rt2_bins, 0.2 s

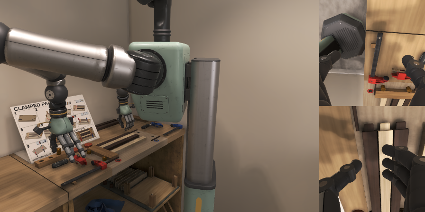R 373 -443 931, -5 -3 -100, -91 41 3, 32, tips 0 -25 145, 23 24 147, 0 24 147, -23 24 147. L 406 150 1023, 0 1 -100, 91 -41 0, 99, tips 0 59 145, 23 -102 129, 0 -58 146, -23 -102 129. Base. Camera -119 852 1413, 20 -95 -24, -98 -21 1

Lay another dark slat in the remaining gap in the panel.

0 152 98 126 128 124 128 189 128 128 128 128 128 128 128 128 128 128 128 128 128 128 128 128 128 128 54 128 128 128 128 128 128 128 128 128 128 128 128 128 128 128
